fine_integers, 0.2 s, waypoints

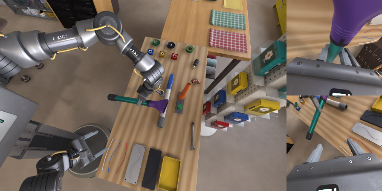R 395 102 1053, 35 60 -72, 75 -64 -18, 80. L 513 374 967, -28 -30 -91, -16 -92 36, 34. Camera 624 105 1697, -13 39 -91, 97 26 -2
39538,10241,105309,-23556,-9816,-8242,8039,51301,37357,96688,27605,-2922,-3604,3437

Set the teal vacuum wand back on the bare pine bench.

39503,10234,105336,-23540,-9828,-8253,8039,51708,38768,96385,28075,-5086,-4132,1
